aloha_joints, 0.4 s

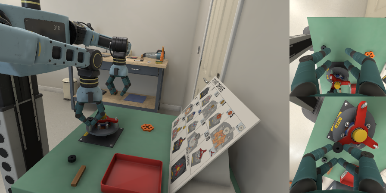R joints 92 41 -105 126 -97 78 -129, 352 -102 97, 0 0 -100, 83 56 0, 24, tips 19 -20 131, 19 20 131, -19 7 127, -19 -7 127. L joints 70 51 -75 129 -101 98 79, 357 145 135, 0 0 -100, 100 5 0, 33, tips 19 25 131, 19 -25 131, -19 -24 131, -19 24 131. Torso joints 735. Base. Camera 647 -583 403, -20 92 -34, 97 24 9
[1.214, 0.883, -1.306, 2.253, -1.755, 1.702, 1.382, 0.30, 0.019, 0.025, 0.131, 0.019, -0.025, 0.131, -0.019, -0.024, 0.131, -0.019, 0.024, 0.131, 1.608, 0.720, -1.834, 2.194, -1.693, 1.359, -2.254, 0.21, 0.019, -0.020, 0.131, 0.019, 0.020, 0.131, -0.019, 0.007, 0.127, -0.019, -0.007, 0.127, 0.735, 0.000, 0.000, 0.000]

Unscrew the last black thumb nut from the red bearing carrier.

[1.215, 0.883, -1.305, 2.254, -1.753, 1.704, 1.383, 0.30, 0.019, 0.025, 0.131, 0.019, -0.025, 0.131, -0.019, -0.024, 0.131, -0.019, 0.024, 0.131, 1.579, 0.743, -1.810, 2.266, -1.719, 1.386, -1.055, 0.25, 0.019, -0.022, 0.131, 0.019, 0.022, 0.131, -0.019, 0.019, 0.129, -0.019, -0.019, 0.130, 0.735, 0.000, 0.000, 0.000]
